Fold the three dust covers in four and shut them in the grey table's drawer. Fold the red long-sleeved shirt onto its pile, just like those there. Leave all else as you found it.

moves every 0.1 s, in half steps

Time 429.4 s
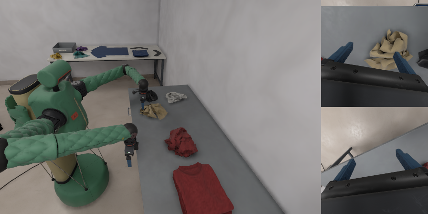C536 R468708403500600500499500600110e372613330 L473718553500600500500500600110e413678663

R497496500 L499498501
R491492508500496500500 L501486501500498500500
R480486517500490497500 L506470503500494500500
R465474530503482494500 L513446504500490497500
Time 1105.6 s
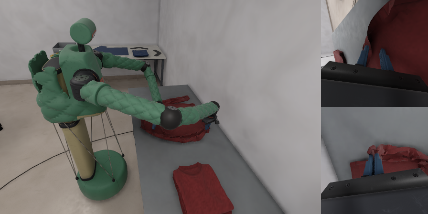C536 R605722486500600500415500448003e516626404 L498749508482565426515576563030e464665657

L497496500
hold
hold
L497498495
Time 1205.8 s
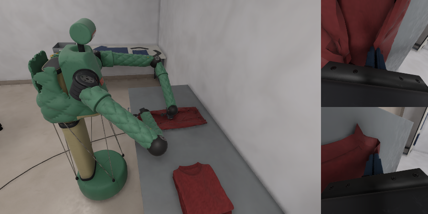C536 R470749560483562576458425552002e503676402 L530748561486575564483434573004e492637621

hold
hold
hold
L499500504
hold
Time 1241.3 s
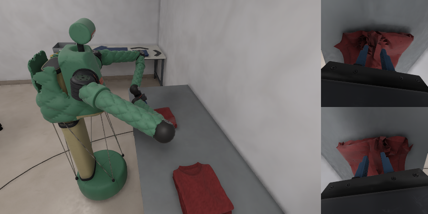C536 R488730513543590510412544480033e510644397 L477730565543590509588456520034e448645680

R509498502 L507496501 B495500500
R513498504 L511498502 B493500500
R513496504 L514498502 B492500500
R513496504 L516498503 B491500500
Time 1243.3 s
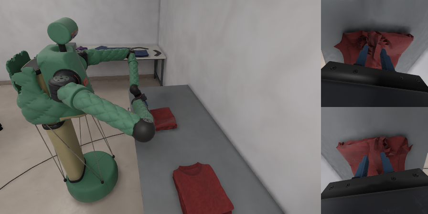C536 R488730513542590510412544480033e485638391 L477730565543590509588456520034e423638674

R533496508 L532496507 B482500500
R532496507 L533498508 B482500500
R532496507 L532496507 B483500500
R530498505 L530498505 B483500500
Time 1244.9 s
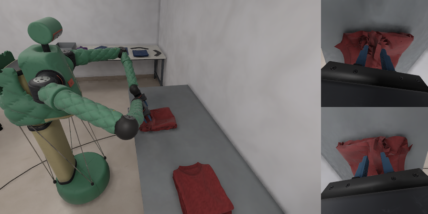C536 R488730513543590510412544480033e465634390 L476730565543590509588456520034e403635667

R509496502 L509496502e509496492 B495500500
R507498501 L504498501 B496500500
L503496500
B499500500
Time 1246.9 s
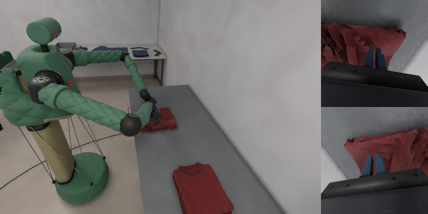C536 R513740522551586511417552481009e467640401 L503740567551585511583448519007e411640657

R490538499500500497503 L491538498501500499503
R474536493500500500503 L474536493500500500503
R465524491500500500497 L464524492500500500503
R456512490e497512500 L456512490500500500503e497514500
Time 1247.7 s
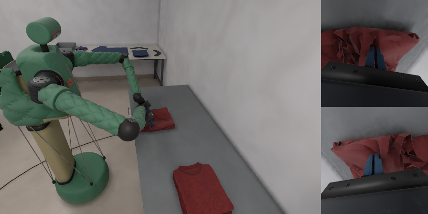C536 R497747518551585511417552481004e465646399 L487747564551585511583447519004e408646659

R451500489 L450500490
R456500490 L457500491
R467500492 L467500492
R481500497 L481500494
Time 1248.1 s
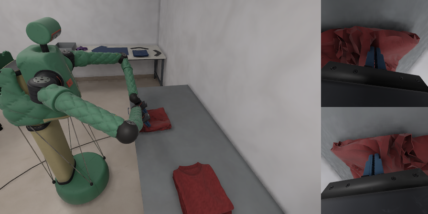C536 R490748517551585511417552481004e464648396 L480748562551585512583448519004e406647661

hold
hold
hold
hold
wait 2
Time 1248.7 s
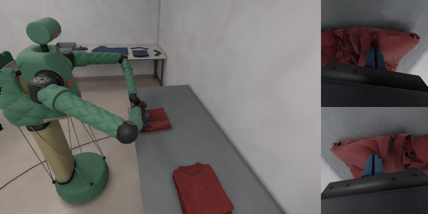C536 R490748517551585511417552481004e464648396 L479748562551585512583448519004e406648661

R496498499
hold
hold
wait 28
R489498498 L489498498
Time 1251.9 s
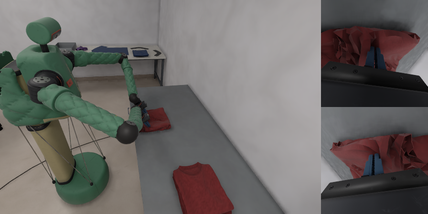C536 R489748517551585511417552481004e464648396 L479748562551585512583448519004e406648661

R479498497 L477498496
R466498493e500504503 L466498493e499506499
R458498490e500504500 L458498490e499504499
R454498488e497506497 L454498488e497510500
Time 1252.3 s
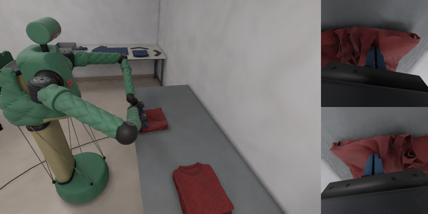C536 R482748515551585511417552481004e463648395 L473748560551585512583448519004e405648661

R453500490e497512497 L453498490e494514500
R453498490e497512497 L453498490e494512500
R456498490e497512497 L456500490e497508500
R463498491e497510497 L463500491
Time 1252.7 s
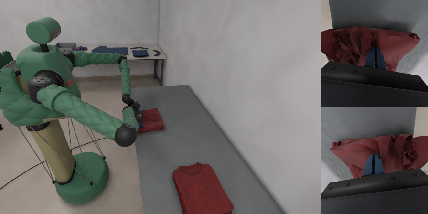C536 R474748513551585511417552481004e462650393 L464748558551585511583447519004e403650662

R474500493e499508501 L471500493
R484500497 L484498497
hold
hold
hold
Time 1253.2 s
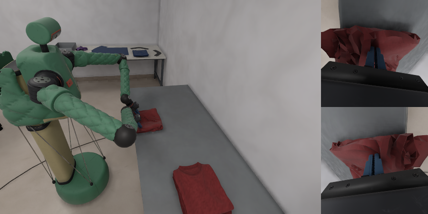C536 R471748513551585511417552481004e462651393 L461748558551585512583448519004e403651663

hold
hold
L496498499
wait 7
R497476500500500497500 L499476499500500497500
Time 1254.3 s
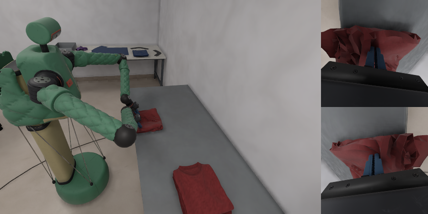C536 R471748513551585511417552481004e462651393 L461748558551585512583448519004e403651663

R497452500501500496504 L499452499501500496504
R493428499504500490500 L493430499502500491500
R484422497503500484512e501472490 L483422498503500484511e498470509
R467434492506500476500e500486494 L466434496506500476500
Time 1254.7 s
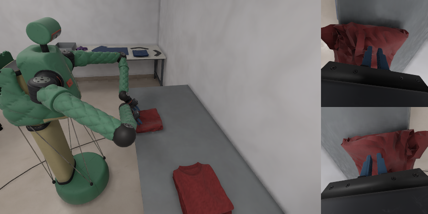C536 R470736512556582513420558482016e461646390 L460736558556582513580442518015e402646665

R450452487507500468510 L450452493507500468510
R440468484508500464500 L439470491508500464500
R437476484508500464508 L436476488509500463509
R437490484506500463500e497550519 L436490488509500463500e505548483
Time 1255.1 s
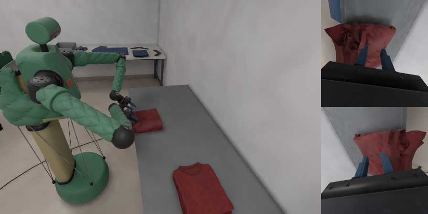C536 R459729510573566517436575485034e460651390 L449729556574566516564425514034e400651665

R438506485508500461507e497558527 L437506489509500463507e509556475
R444524488509500463500e489576525 L443524492509500463500e497574476
R447538487509500463508e468606506 L446536492508500464507e470604479
R445546486509502463500e446628492 L444546490509498463500e447628487
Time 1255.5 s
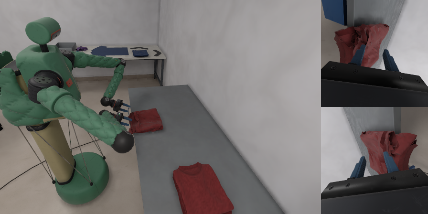C536 R449731507586547520454588490048e457666393 L439731554586547519546412510048e399666661

R445544486508500464503e435626482 L446546492508498464504e433626491
R454536488505500470500e438602479 L454536491507500468500e436600494
R464530492504500477500e445578480 L464528495504500477500e443574498
R481514497504500487500e468540488 L481514497504500487500e466538499
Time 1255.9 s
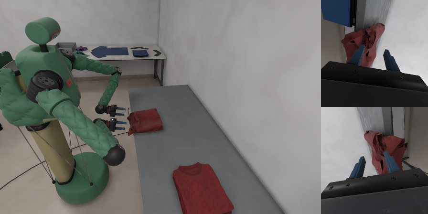C536 R439740505595524521476597495052e445688390 L428740553595524521523403506052e387687659

hold
hold
hold
hold
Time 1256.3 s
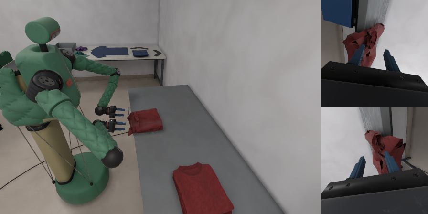C536 R438741505595522521479598495052e443690389 L428741553595522522521402505052e385689659

hold
R507500498501500496497e495502490 L506500500501500496497e493504505
R520502496502500491500e486506482 L516502503501500493500e485510505
R532506494504500487500e477510472 L530504505504500487500e476518506
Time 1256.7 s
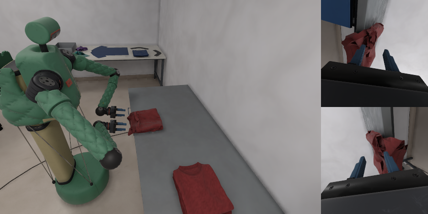C536 R441742504596518522482598496049e442691387 L430742553596519522518402504049e383691659

R539506492503500484491e471514469 L537504506503500484491e472522504
R535506494502500486500e474514472 L533506505504502487500e473522503
R527504494501500490500e480510480 L523504504502500489500e479516503
R513500498e491504489 L510502504e489508501
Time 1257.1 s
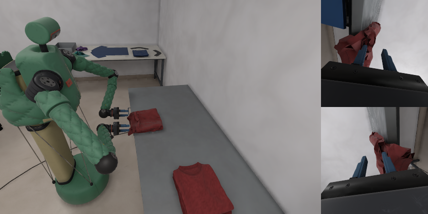C536 R448743503597510521491600498041e437694382 L436743554597509522509400502040e378695660

R501498499500500497500
R497498500
L499498499
hold
hold
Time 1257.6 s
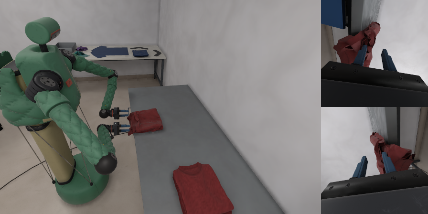C536 R448743503597509521491600498041e436694382 L437743554597509522509400502040e377696659

R504500501 L506498503
R514500502 L514500505
R527502506 L526502507
R534502507 L533502508
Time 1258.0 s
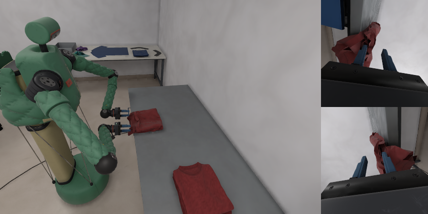C536 R451744503597509522491600498041e436693382 L440744555597509522509400502040e378695660

R539502508e514486505 L539500508e514486502
R537500509e516484506 L539500508e516484501
R530498508e513488506 L532500507e513486501
R520498505e509492502 L522498506
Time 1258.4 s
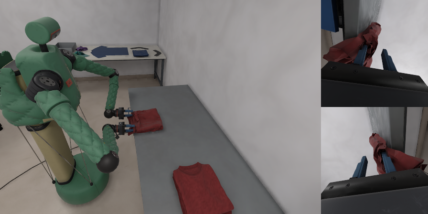C536 R459744505597509521491600498041e439691383 L447744556597509522509400502040e380693660

R509498502
hold
hold
hold
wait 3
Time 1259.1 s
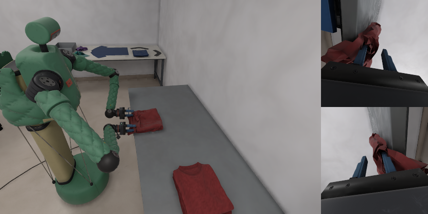C536 R460744505597509521491600498041e439691383 L449744557597509522509400502040e380692660

R500498500500500506500 L500498500500500506500
R501498501498500511500 L501498501498502511500
R504498501495500520500 L504498501495500520500
R507498501493500526500 L506498503493500526500
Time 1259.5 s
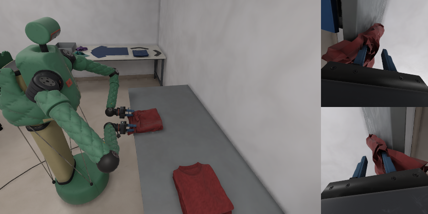C536 R461745506596520521481598496041e439689382 L450744557596520522519402504040e380691661

R507498501493498529500e512472489 L507498501493500529500e508474512
R506498503493498529500 L506498503493500529503
R506498503495500530500 L507498501495500530503
R504498501495500530500 L504498501493500529503
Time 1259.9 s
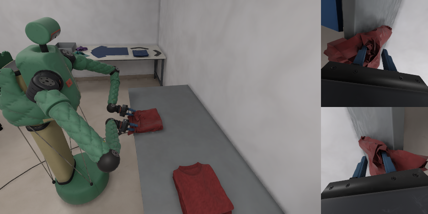C536 R463745506590540520461592491041e441684379 L451745557590540520539408508043e381686664

R503498500494500524500 L503498500494500524500
R500498500495500517491 L501498501495500517489
R497500500498500509500e509488505 L499500499498500509500
R496502499500500503482 L496504499499500504485
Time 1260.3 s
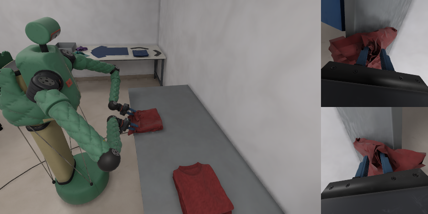C536 R463745506585550519452587489023e442681378 L451745557585550519548413511023e381684665

R494506500500500500500 L493508499
R493508499500500500492 L493508499500500500492
R493506499 L493506499
R494506497500500500494 L494506497501500499494
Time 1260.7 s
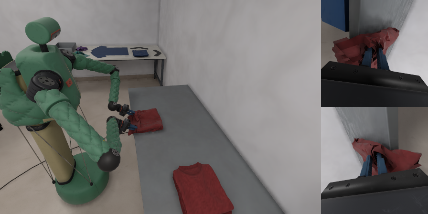C536 R462747506585550519452587489007e442682379 L450747557585550519549413511008e380685665

R494506497 L493506499
R493506499500500500495 L493506499500500500495e505498497
R493506499 L493506499
R493506499 L494504497
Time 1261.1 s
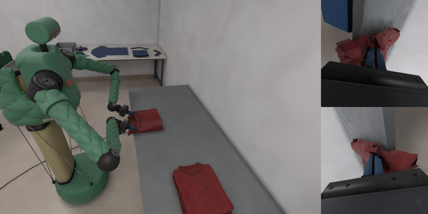C536 R461749505585550519451587489003e441683379 L450749557585550519548413511004e381685664

L496504499
hold
hold
L497498500
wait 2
R490494499500500494500 L491492498501500496500
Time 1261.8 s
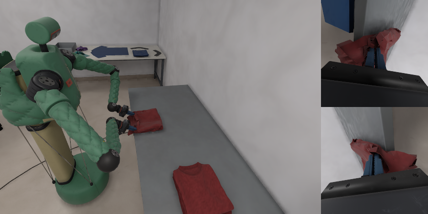C536 R461749505585550519451587489003e441683379 L449749557585550519548413511004e381685664

R483488498502500489500 L484488497502500489500
R474486496503500481500 L474486496505500480500
R470486495506500476500 L469486496506500476500
R466490493507500471500e491526510 L464490492507500471500
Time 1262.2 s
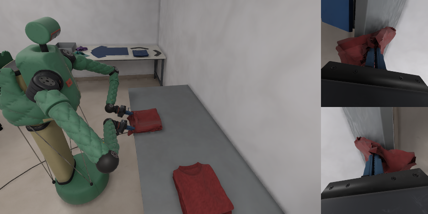C536 R457747505590539520462592491003e439686379 L445747556590539520538408509004e379688664

R464496492507500471500e492526512 L464496492506500473500
R470498495506500476500 L471500493506500476500
R477500496505500483500 L477500496505500483500e501512490
R486498498
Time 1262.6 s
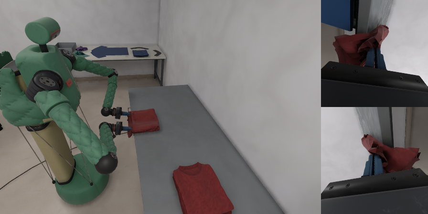C536 R451747504595523522477597495003e437691381 L439747555595523521523403505004e377693661

R494498497 L493496499501500496500
hold
hold
L500496500
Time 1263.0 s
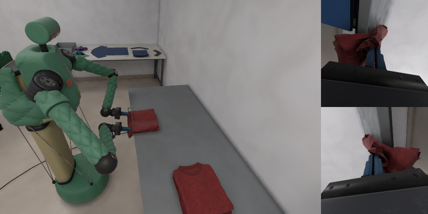C536 R450747503595522522478598495003e437692381 L439747555595522521521402505004e377694661

hold
hold
hold
hold
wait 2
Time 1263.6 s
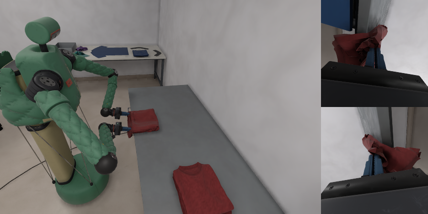C536 R450747503595522522478597495003e437692381 L439747555595522521521402505004e377693661

R497496500500500497510 L499496499500500500510
R500494500500500497515 L500494500500500497514
R500492500501500496500 L500492500501500496500
R497490500501500496504 L497492500501500496518
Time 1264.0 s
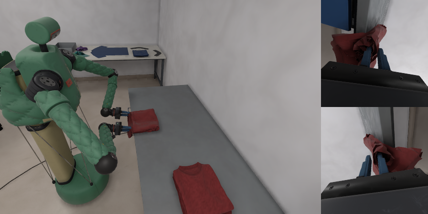C536 R451746503596520522480598496022e437692381 L439746555596520521520402504022e377693661

R483494498501500493500 L484494497501502493500
R467496492502498491510 L466496493501502493510
R447502487504496490500e489516498 L446500492502504489500
R438504485505494486516e472528489 L436504491503506484516e449538503
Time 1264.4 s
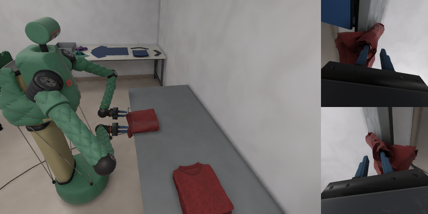C536 R443746502596514524486599497042e435694380 L431746553597514519513401503042e375696661

R441512488504492477500e452544481 L442514493504508477500e428550505
R451518489505490470515e445546478 L449520497508510470515e428546503
R460522491507488466500e458536490 L456522498509512465500e453530498
R461526492508488464514e464534495 L460526499509512465514e460526497
